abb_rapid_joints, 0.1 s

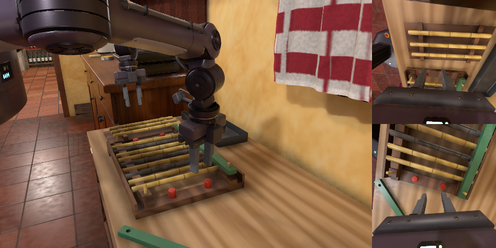R joints 100 33 -110 81 -72 16 18, 554 -166 105, -2 11 -99, 86 52 4, 37. L joints 121 72 -123 114 -74 14 51, 428 304 142, 3 -19 -98, 98 17 0, 36. Torso joints 628. Base. Camera 386 -742 430, 21 91 -35, 97 -24 -3
T_ROB_R: MoveAbsJ [100.2,32.5,-110.3,80.9,-72.3,15.8,17.9], vmax, fine, tool0;
T_ROB_R: g_MoveTo 37.0;
T_ROB_L: MoveAbsJ [120.7,72.0,-123.1,114.0,-74.2,13.6,51.3], vmax, fine, tool0;
T_ROB_L: g_MoveTo 36.0;
Set_torso [628.1];
Set_base [0.0,0.0,0.0];

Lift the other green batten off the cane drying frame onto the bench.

T_ROB_R: MoveAbsJ [97.8,25.0,-107.5,74.1,-72.4,17.2,24.3], vmax, fine, tool0;
